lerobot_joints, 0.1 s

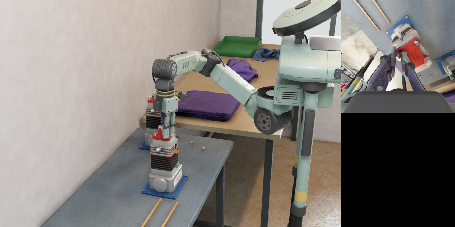R joints 34 115 -70 107 120 -100 32, 601 190 255, 0 0 -100, 75 -66 0, 12. Torso joints 603. Base. Camera 188 1638 992, 24 -88 -40, -97 -25 -3
{"j1.pos": 33.9, "j2.pos": 114.7, "j3.pos": -70.2, "j4.pos": 107.4, "j5.pos": 119.7, "j6.pos": -99.6, "j7.pos": 32.0, "grip.pos": 10, "t1.pos": 603.2, "forward.pos": 0.0, "left.pos": 0.0, "turn_left.pos": 0.0}

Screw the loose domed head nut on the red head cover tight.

{"j1.pos": 33.9, "j2.pos": 115.1, "j3.pos": -70.3, "j4.pos": 107.4, "j5.pos": 120.0, "j6.pos": -99.5, "j7.pos": 60.2, "grip.pos": 0, "t1.pos": 603.2, "forward.pos": 0.0, "left.pos": 0.0, "turn_left.pos": 0.0}
